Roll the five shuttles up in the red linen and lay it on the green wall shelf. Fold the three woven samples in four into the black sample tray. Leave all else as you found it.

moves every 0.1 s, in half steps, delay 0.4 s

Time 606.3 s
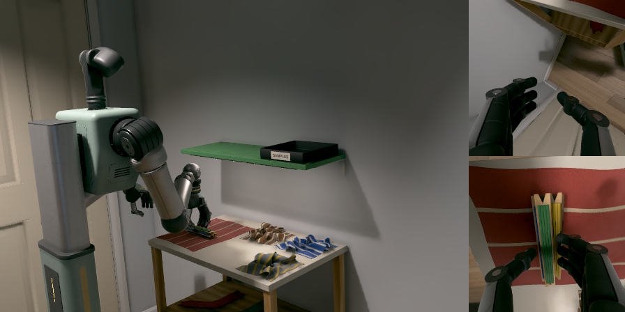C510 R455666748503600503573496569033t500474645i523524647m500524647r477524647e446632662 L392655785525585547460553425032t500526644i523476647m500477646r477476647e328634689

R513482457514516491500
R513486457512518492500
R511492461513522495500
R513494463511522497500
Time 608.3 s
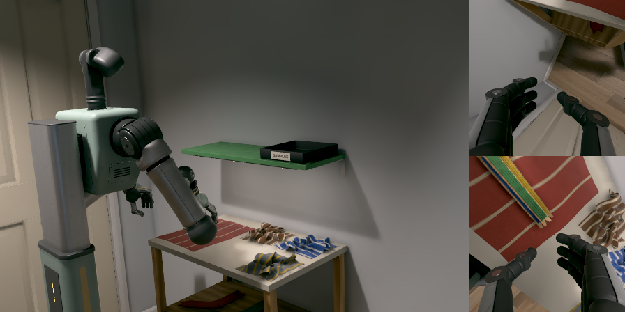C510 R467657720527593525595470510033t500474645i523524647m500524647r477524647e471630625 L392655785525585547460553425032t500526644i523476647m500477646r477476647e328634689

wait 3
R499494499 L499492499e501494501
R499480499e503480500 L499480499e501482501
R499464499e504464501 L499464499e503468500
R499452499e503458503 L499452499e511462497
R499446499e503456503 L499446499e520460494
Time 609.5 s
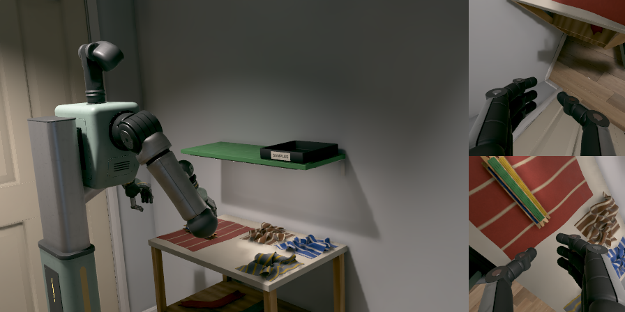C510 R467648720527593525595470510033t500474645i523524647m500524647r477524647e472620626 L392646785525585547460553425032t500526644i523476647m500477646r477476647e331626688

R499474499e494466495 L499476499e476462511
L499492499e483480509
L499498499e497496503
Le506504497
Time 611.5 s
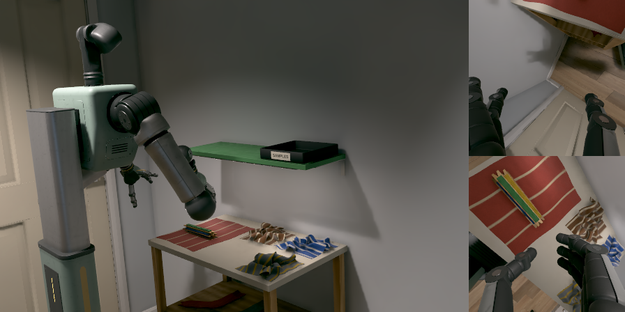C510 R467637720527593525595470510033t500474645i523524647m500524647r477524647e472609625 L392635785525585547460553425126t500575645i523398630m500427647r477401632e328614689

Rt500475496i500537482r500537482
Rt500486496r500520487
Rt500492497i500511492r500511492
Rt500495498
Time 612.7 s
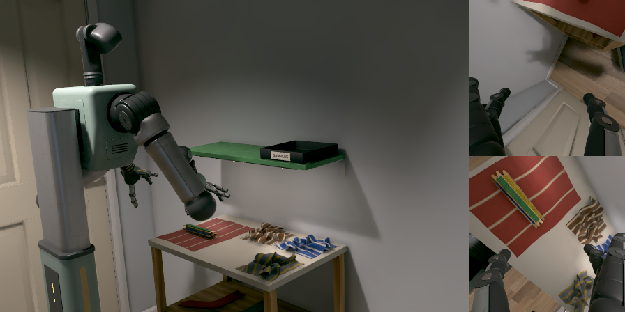C510 R466637720528593526595470507116t500432645i523601631m500566647r477600631e472609625 L393635783525585546464552422116t500568645i523398629m500435647r477402633e324614692

R491508492504514504500t500507500m500489500 L513508480490484493500t500493500m500511500
R493510493504512504500t500508500m500488500 L515510481491486492500t500492500m500512500
R491510495504512504500t500508500m500488500 L513512480491486492500t500491500m500512500
R490510493503514503500t500508500m500488500 L512512481491484492500t500491500m500512500
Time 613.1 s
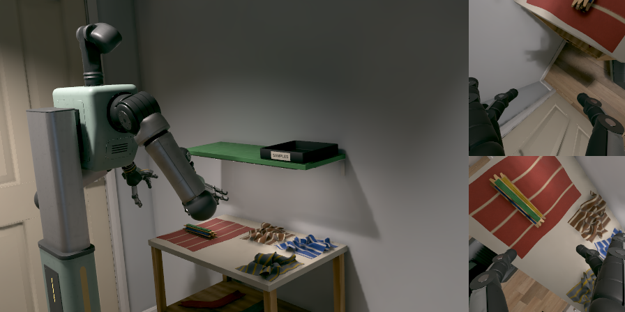C510 R465638718527593526596473497095t500441645i523601631m500553647r477600631e473609624 L396637780525587543476548416095t500559645i523398629m500447647r477402633e321614695

R491510492503514503500t500508500m500488500 L512512481491484492500t500491500m500512500
R493512493504514504500t500509500m500488500 L513512480491484492500t500491500m500512500
R493514493504512504500t500509500m500489500 L512512478490484490500t500491500m500510500
R490514493504512504500t500509500m500495500 L512512478488486492500t500491500m500505500
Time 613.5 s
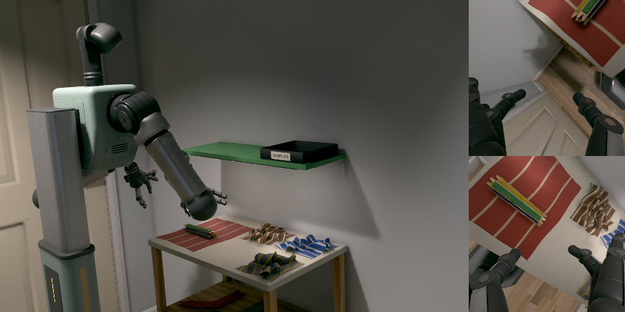C510 R463641717527593526596476487073t500449645i523601631m500539647r477600631e474608623 L399639776525588540489543411072t500551645i523398629m500461647r477402633e318613699

R490514493504514504500t500510500m500496500 L512514478490486493500t500490500m500504500
R493514493504514504500t500511500 L513514480491484492500t500489500m500502500
R491514495504514504500t500512500 L512516481491484492500t500488500
R490514493504512504500t500502499m500497499 L512516481491484492500t500498499i500500501m500504499r500496496
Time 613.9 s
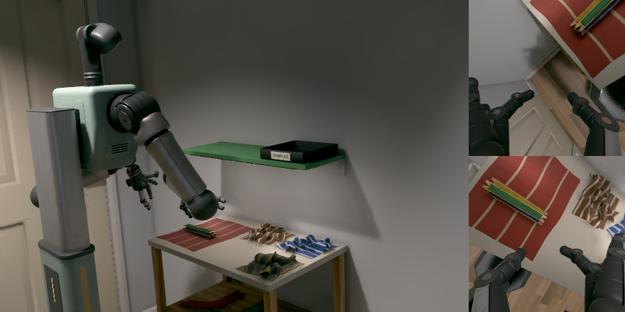C510 R462644716527593526595479476050t500458645i523601631m500526647r477600631e474608621 L402642772526590536503537407050t500541645i523398629m500474647r477402633e317613699

R490514493506512503500t500504499i500500499m500492498r500501499 L511516480491486492500t500499500m500501500
R490516493504514504500t500503500i500502498m500501500r500503498 L511516480491486492500t500497500m500499500
R493516493504514504500t500502500i500502498m500501500 L512514478491484492500t500497500m500501500
R491516495504514504500t500505499i500502498m500497499r500501499 L511514480491484492500t500494499i500501500m500507498r500497497
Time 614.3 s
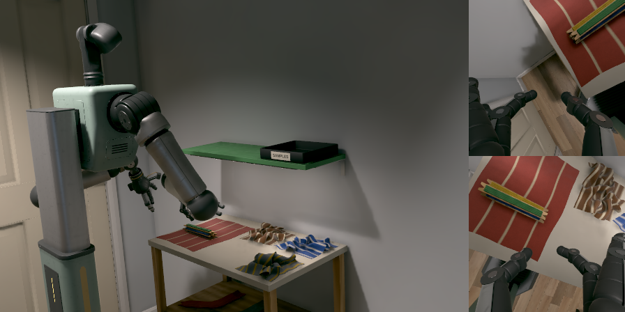C510 R460647715527593526592483466036t500470645i523601631m500524647r477600631e474608620 L405646767527591533516529406036t500530645i523397629m500476647r477402633e314612704

R490516493503514503500t500502500i500503497m500502501r500502499 L512518481490484493500t500498500i500498498m500499500r500495496
R490516493503512503500t500502500m500499500 L513518480491484495500t500498500i500496497r500496496
R491518495502512504500t500501500m500504501 L513518480493484496500i500497498
R491520495502514504500 L511520480493482496500i500497497r500496496
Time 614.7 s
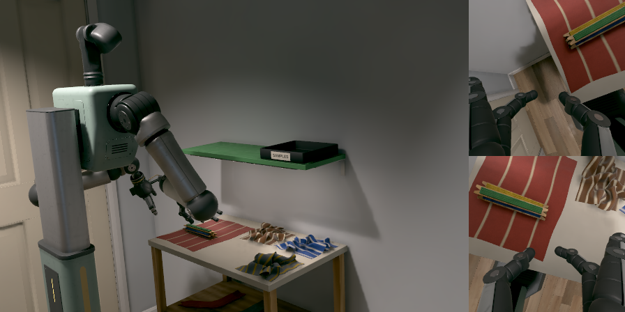C510 R458651714527593526589486456032t500472645i523599632m500522646r477601630e474608620 L408650763529591530529522407033t500528645i523399631m500478646r477402633e312612706

R490522496503514503500 L509522478494482497500i500499499r500496496
R488522495504514504500 L511522480494482497500r500496496
R490524496503514506500 L511524480493482499500i500497497
R491526495502514504500 L510524477491482497500i500497498
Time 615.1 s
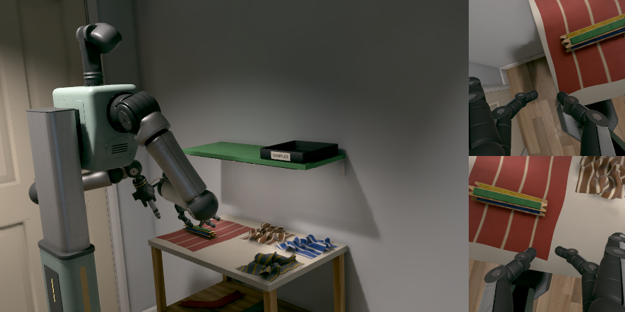C510 R456655713527593525584490447030t500474645i523599633m500522646r477602630e473608620 L411654759528592528541514410031t500526645i523398630m500477646r477402633e309611715

R490524493503512503500 L510526477493482496500r500494494
R490526493503512503500 L510528477494482497500i500499499
R490526496502512504500 L508526480494484497500
R493522496502512504500 L508522483494486497500r500496496
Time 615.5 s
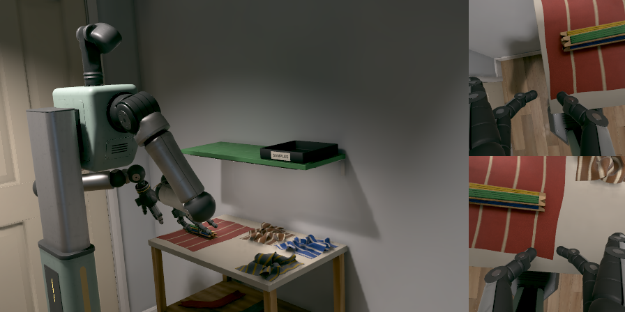C510 R454661712527593524578493438032t500474645i523599633m500523646r477602630e470610620 L413660755526593527554509416031t500525645i523399631m500477646r477402633e309610727

R493516496503510503500 L507518484496488499500
R494514495501506501500 L505512488497490500500
R497508497501504501500 L503508491497494500500
L501502496499498499500
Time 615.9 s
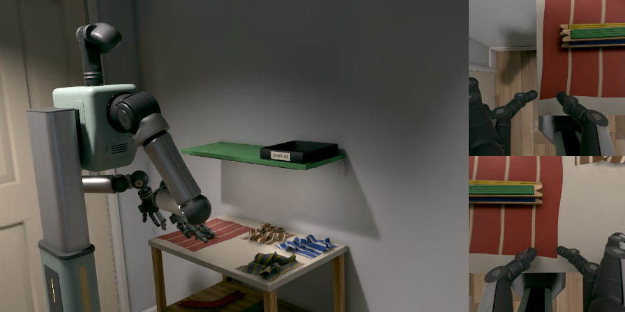C510 R453667711527594522572496430032t500474645i523599633m500523646r477602630e466612619 L415666751524593526565504424031t500525645i523397629m500477646r477401632e312609733

L500500497r500496496
R499498499
hold
L499498499
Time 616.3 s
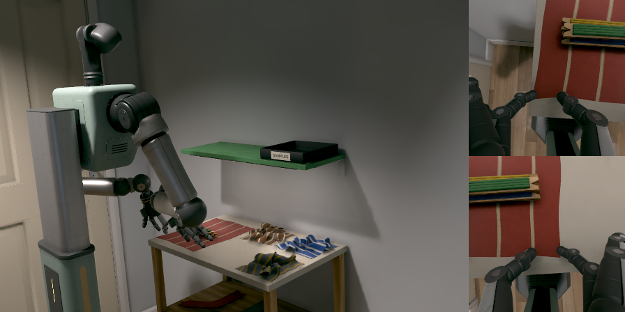C510 R452669711526594522568498427032t500474645i523599633m500523646r477602630e464613618 L416668749523594525569502428031t500525645i523397629m500477646r477402633e313610734

Lr500496496
L500498497
hold
L500498497
Lr500496496
hold
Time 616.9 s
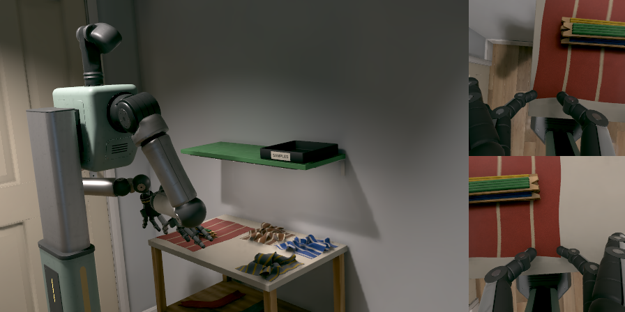C510 R452669711526594522568498427032t500474645i523599633m500523646r477602630e464613619 L416668749523594525569502428031t500525645i523397629m500477646r477402633e313610734

hold
R499500499500502500500 L500500497
R499504499 L500504497500498500500r500496496
R497508497500504500500 L500506500500494500500
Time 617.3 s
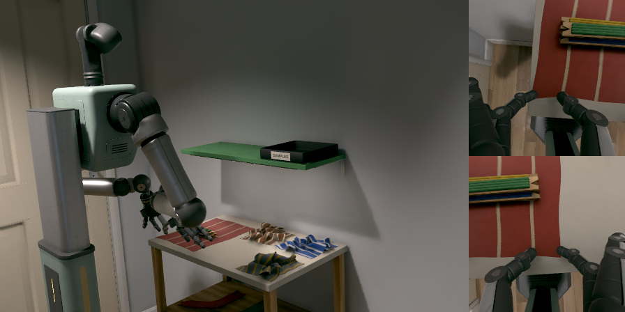C510 R452669711526594522568498427032t500474645i523599633m500523646r477602630e464613619 L416668749523594525569502428031t500525645i523397629m500477646r477402633e313610735

R496510496500506500500 L500508500500494500500
R497510497500508500500 L500512500500494500500
R496512499500508500500 L500512497500492500500
R497512497500506500500 L499510499500492500500r500496496
R497512497500506500500 L500510500500494500500
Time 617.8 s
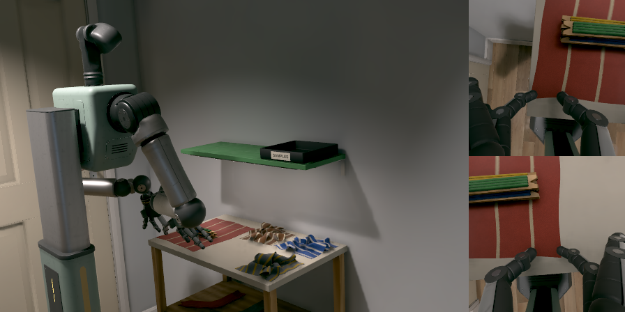C510 R451671710527594521566498425032t500474645i523599633m500523646r477602630e464613619 L417669749523594526571502430031t500525645i523397629m500477646r477403634e314610736

R497510497501506499500 L500510497500494500500
R497508497501506499500 L500508497500494500500
R499506499500504500500 L500506500500496500500r500496497
R500506497 L501504499500498500500
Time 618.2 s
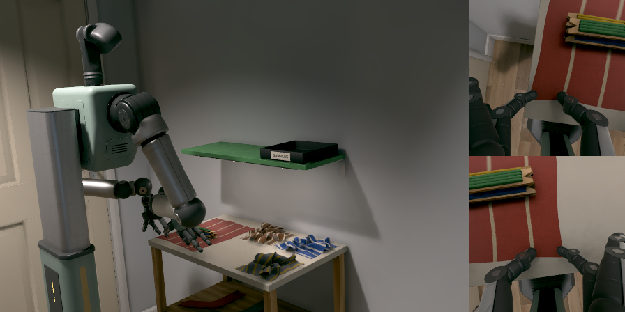C510 R451673710528594520562498422032t500474645i523599633m500523646r477602630e463613621 L417672749521594527575502434031t500525645i523397629m500477646r477403634e316610738

R500506497500502500500t500500501
L499502499r500496496
hold
Lr500496497
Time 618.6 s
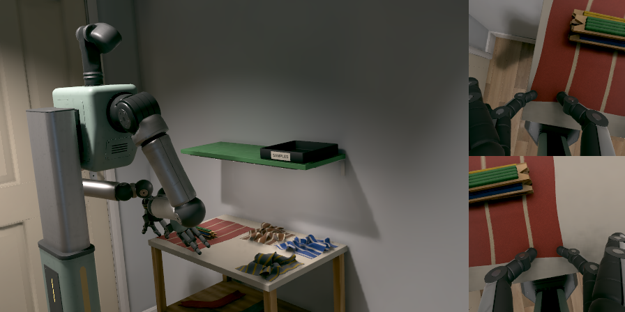C510 R450675710529594520559498420031t500475644i523599633m500523646r477602630e463613621 L417674749521594527577502436031t500525645i523397629m500477646r477402633e317610739

Rm500499500 Lt500500501m500501500r500497497
R500506497t500503501m500496500 L500502497t500496500m500504500r500497497
R499506499m500495500 L501502496500500500500
R497506500t500504500m500495500 L501502496t500495500m500504500
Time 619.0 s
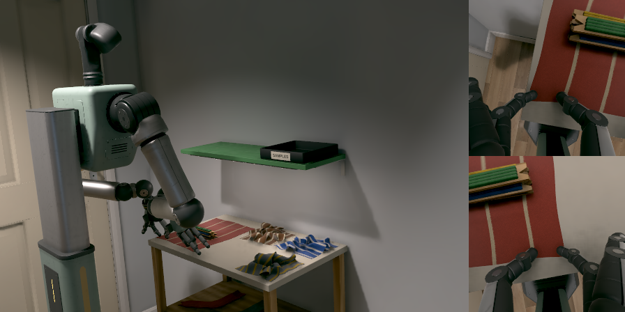C510 R450675710529594520559499419030t500476644i523599633m500523646r477602630e462614621 L417674749521594527577501437030t500524645i523397629m500477646r477400632e317610739

R499506501499498501500t500504500m500495500 L501502496500500500500m500504500
R499504501t500504500m500495500 L501502496t500496500m500504500
R497504500t500503501m500495500 L501502496500502500500t500496500m500504500
R497504500t500504501m500495500 L504502496t500496500m500504500
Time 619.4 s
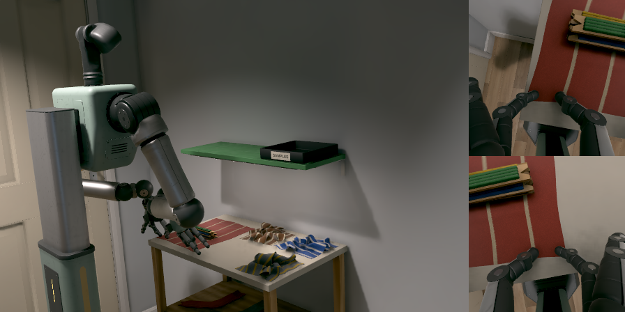C510 R450675711529594520559499419023t500479645i523599633m500519646r477602630e462614622 L418674748521594527577501437024t500522645i523397629m500480646r477398629e317610739

R497504500t500504501m500495500 L504502496500500500500t500496500m500504500
R497504500t500504500m500495500 L503502494t500496500m500504500
R497504500t500504500m500495500 L501502496t500496500m500505500
Rt500504500m500495500 L501502496
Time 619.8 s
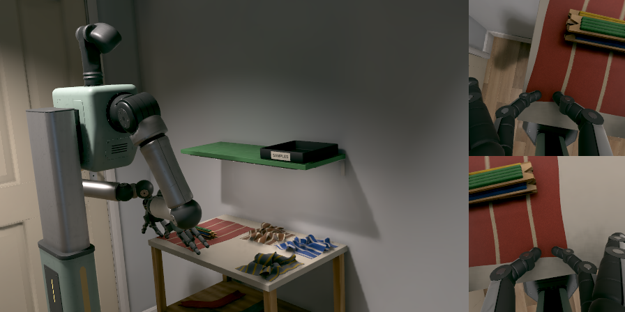C510 R449675712527594521559500420013t500483645i523599633m500514647r477602630e461614621 L418674748522594527577500436015t500517644i523397629m500485646r477398629e317611738

R500504497t500504500m500495500 L500502497t500496500m500505500
Rt500504500m500496500 Lm500505500
Rt500505500 Lt500496500m500505500
Lm500505500
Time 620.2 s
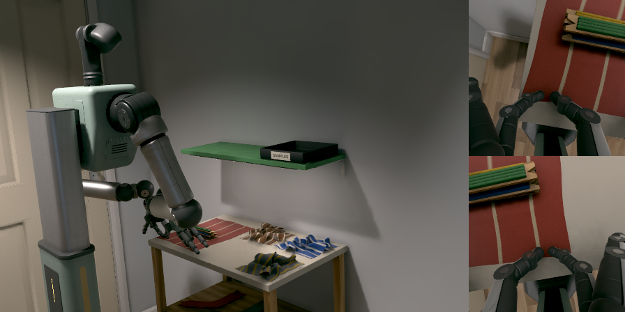C510 R449675713528594520559500420004t500487645i523599633m500508647r477602630e461614623 L419674747522594527577500437006t500513644i523397629m500490646r477398629e318611739

Rt500505500 Lt500496500m500505500
Rt500505500 Lt500500501m500497500
R501504496t500501500m500503500 L499500499t500504500m500491499
R501502496t500491500m500511500 L499498499t500508500m500487499
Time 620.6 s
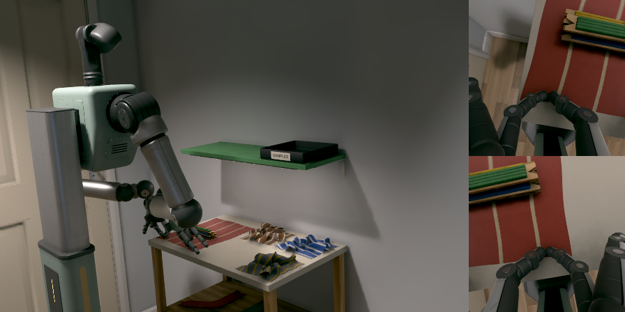C510 R448674713528594521559500420000t500489645i523599633m500505647r477602630e461614623 L419674747522594527577500437000t500511645i523397629m500495647r477398629e318611739

R503498494t500483499m500518499 L499494499t500513500m500488500
R501494496t500482499m500517499 L499490499t500517500m500489501
R500492497501500499500t500485500 L499490499t500513500m500490501
R501492496t500493500m500506500 L497492500t500507500
R503494494501500501500 L496496502m500495500
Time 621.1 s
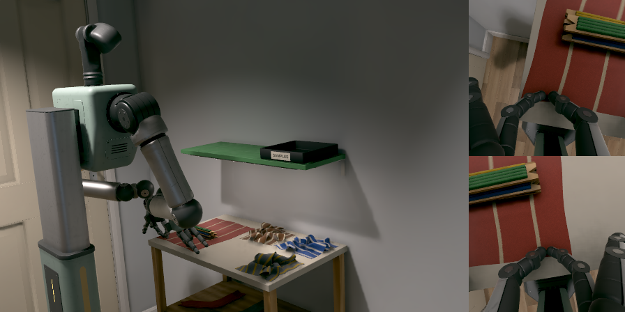C510 R449674713528594520559500420006t500488645i523599633m500511647r477602630e462614623 L419674747522594527577500437011t500514645i523397629m500486646r477398629e318611739

R503496494503498503500 L494498503499502499500
R503500491503498503500 L493500504497502497500e480504460
R503500491503498503500 L492500503497500494500
R503500494 L494502503
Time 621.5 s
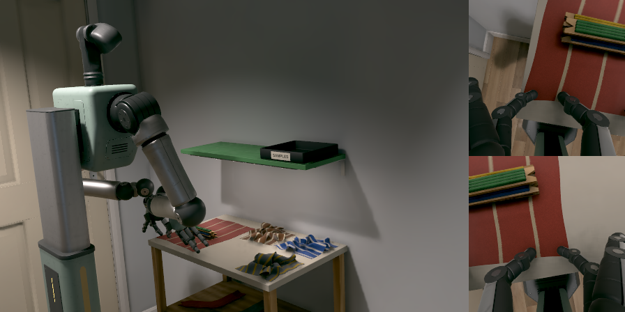C510 R449673712528594521559500420036t500472645i523599633m500525646r477602630e463614622 L419672747522594527577500436035t500528645i523397629m500476647r477398629e318610739

R501502499 L497504500
R500506500 L500506500
R500508500 L501508499
R499506499 L500506497
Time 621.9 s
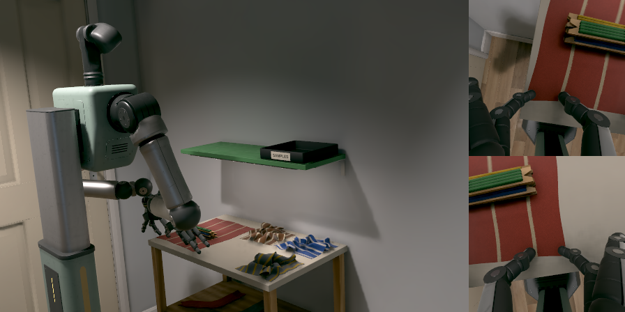C510 R450673711525594523560503420036t500472645i523599633m500526646r477602630e458615617 L418672748524594525577497436037t500528645i523397629m500474647r477398629e314611732

R499504499 L497504497
hold
hold
R497502500503500500500t500503500m500498501 L500504497497502500500t500497500m500503500
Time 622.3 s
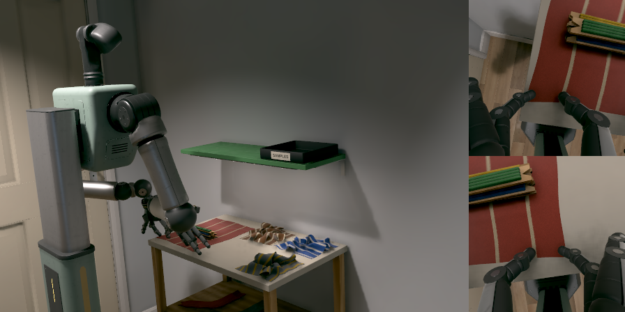C510 R450675711526594523560503420036t500472645i523599633m500526646r477602630e456616617 L418674749524594525577497436037t500528645i523397629m500474647r477398629e314611732

R496502502504500501500t500505500m500495501 L501504496497502497500t500495500m500505500
R496502502503498503500t500505500m500490500 L503502494497502497500t500495500m500505500
R496504502503498503500t500505500m500495500 L503504494t500495500
R494504503t500505500m500494500 L503504494499500499500t500495500m500504500
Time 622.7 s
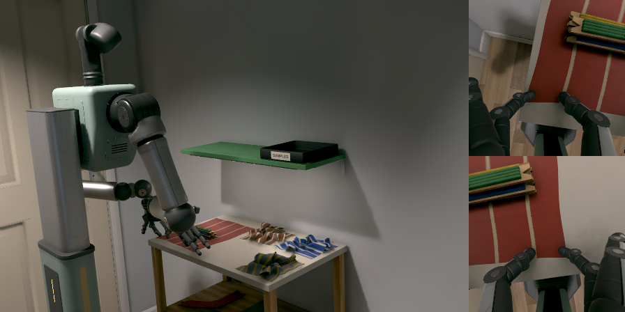C510 R450675711526594523560503420037t500472645i523599633m500526646r477602630e456616617 L418674749525594525576497436036t500528645i523397629m500474646r477398629e314611731

R493504504t500505500m500495500 L503504494t500495500
R494504503 Lm500504501
Rt500501500m500498500 Lt500498500m500504501
Rt500504498i500503497m500493498r500500499
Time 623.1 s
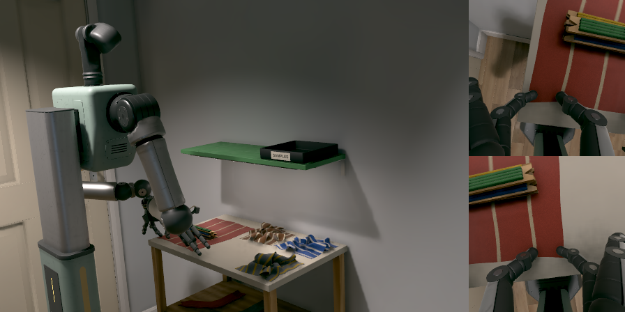C510 R450675711525594525561505421028t500477645i523599633m500523647r477602630e453616615 L418674748526594523576495435028t500523645i523397629m500477646r477398629e314612728

Rt500509496i500501500m500485495r500498502 Lt500496499i500501501m500506499r500501501
Rt500515494i500497502m500478491r500495504 Lt500490497i500504503m500515495r500505504
Rt500513495i500495504m500481492r500494505 Lt500485494i500506505m500522491r500506505
Rt500493503i500502498m500509505r500500499 Lt500489496i500506505m500514494r500506505
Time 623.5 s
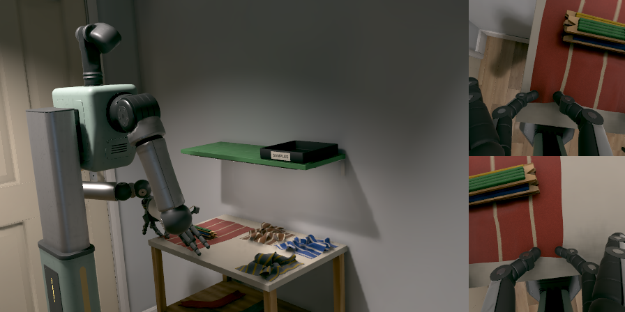C510 R450675712525594525561505421022t500481645i523599633m500521646r477601630e453616615 L418674748526594523576495435022t500519645i523397629m500479647r477398629e314612728

Ri500506494r500502498 Lt500495499i500506505m500503500r500506505
Ri500504496r500505496 Lt500500501i500506505m500495503r500506505
Ri500506495m500506502r500506494 Lt500501501i500506504r500507505
Rm500506502r500506495 Lt500500501i500501501m500497502r500503502
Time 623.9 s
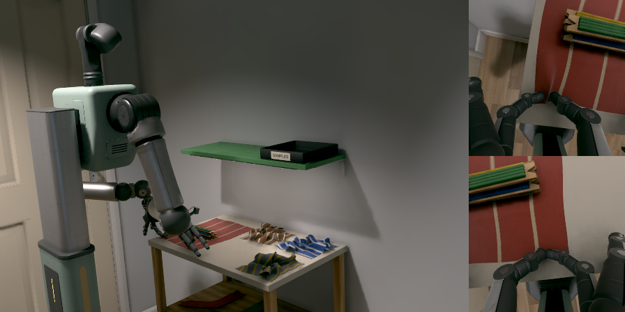C510 R449675712524594525561505421000t500491641i523596635m500505641r477597634e452617615 L419675748526594523576495435000t500510642i523402633m500493642r477402633e314612728

Rm500506502 Li500499499r500500499
Rm500507502r500504496 Lt500500501m500498501r500499499
Rm500507502r500502498 Li500497497r500498498
R500500497t500496500m500512502 Lt500501501i500494495r500497498
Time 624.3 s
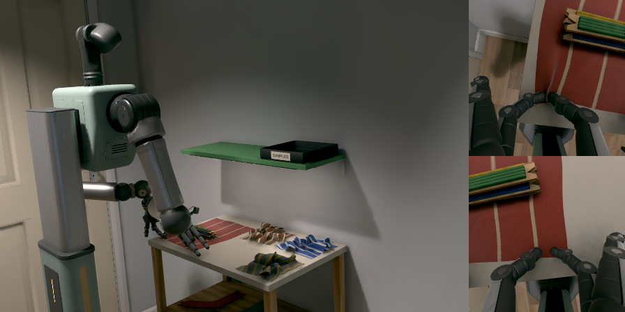C510 R449675712525594525561505421013t500482644i523599633m500513645r477599633e452616615 L419674748526594523576495435003t500510643i523409638m500490644r477409639e314612728

R500496497t500492500m500517502r500503497 Li500492494m500498501r500495497
R500492497t500490500m500521501 Li500492494r500495497
R500490497t500489500m500521500 Li500493494m500498501r500496497
R500490500m500508499
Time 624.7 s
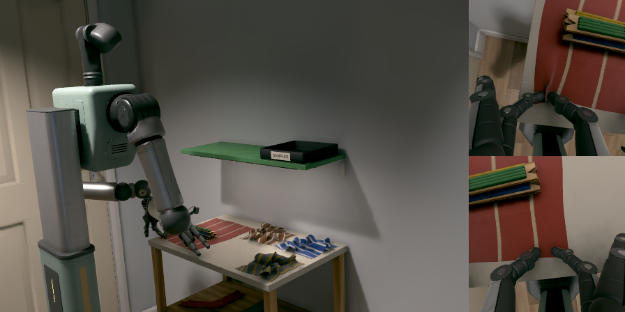C510 R449675712524594525561505421016t500481645i523603629m500515646r477600631e452616615 L419674748526594523576494435003t500510644i523409639m500489645r477408637e314612728

R500494500m500498499 Li500497497r500498498
R499498499499502499500m500493500 Lr500498498
R499498499497502497500 Lr500498498
R501500499t500499500 Li500495496
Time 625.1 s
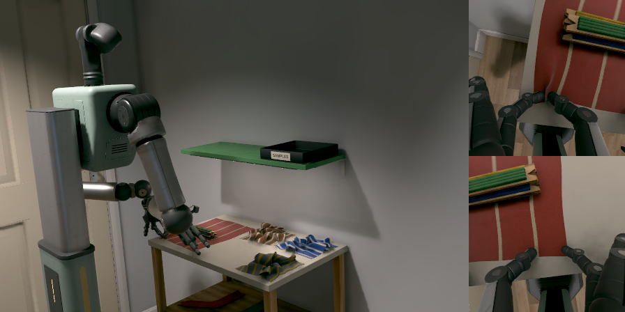C510 R449673712524594525561505421048t500471645i523603629m500537647r477600631e454616616 L419674747526594523576495435004t500510644i523402634m500489645r477403634e314612727

R501504499497500500500 Lm500498501
R499506499 Lr500499499
R499506499
R499506499
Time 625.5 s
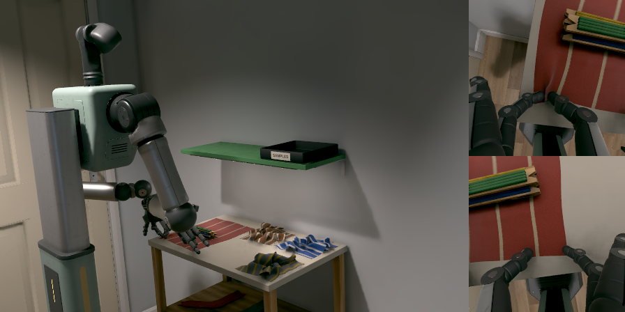C510 R449673712526594524560504420046t500468645i523603629m500532647r477600631e458615618 L419674747526594523576495435004t500510644i523403634m500489645r477401632e314612728

R499504499
hold
hold
R497502500t500502500m500498500r500502498
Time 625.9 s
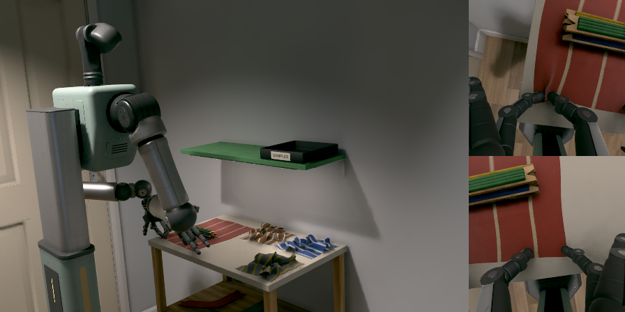C510 R449674712526594523560503420046t500468645i523603629m500531647r477600631e456616618 L419674748526594523576494435004t500510644i523399631m500488645r477400631e314612728

R497502503t500505500m500495500
R497502503503500500500m500495500
R496502502t500505500
R496502502501498501500t500505500m500495500
R494502503t500505500
